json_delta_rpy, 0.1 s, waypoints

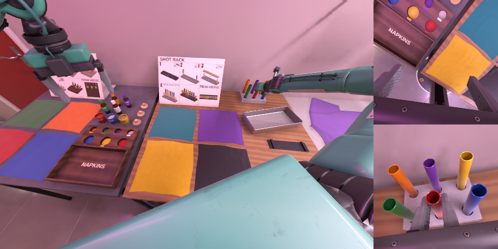R 633 -728 925, 69 -33 -65, -43 -90 0, 19. L 514 138 1193, 0 0 -100, 0 -100 0, 110. Base. Camera 127 -28 1418, 60 -22 -77, -35 -94 0

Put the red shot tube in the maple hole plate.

{"right": {"position": {"x": -1.9, "y": 0.7, "z": 25.0}, "rotation": {"roll": 0.3, "pitch": 0.0, "yaw": 0.5}, "grip": 0.14}, "left": {"position": {"x": 0.1, "y": 0.0, "z": 0.0}}}
